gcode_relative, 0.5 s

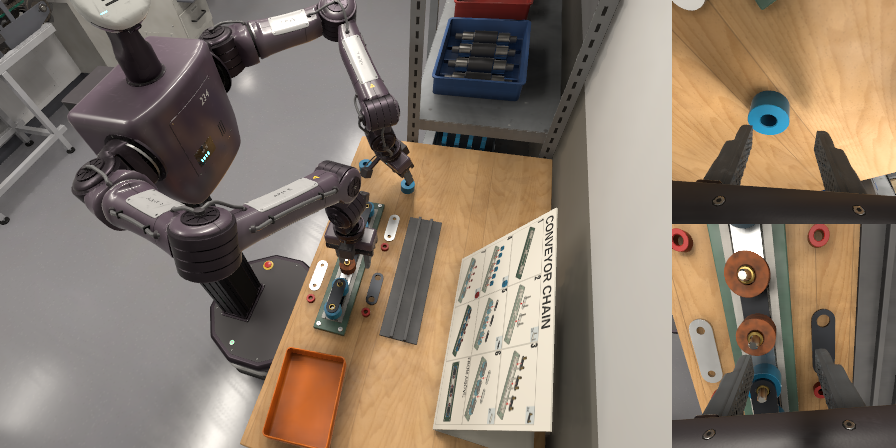R 478 -77 93, 1 0 -100, 100 1 1, 54. L 521 255 59, 21 28 -94, -80 60 0, 54. Base. Camera 692 -545 944, -28 53 -80, 94 31 -12

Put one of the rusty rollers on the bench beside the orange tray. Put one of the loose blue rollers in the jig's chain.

T1 G91 G1 X-23.7 Y9.6 Z-3.7
T2 G91 G1 X-71.7 Y28.9 Z0.8 A-7.9 B5.8 C17.8 S54.2
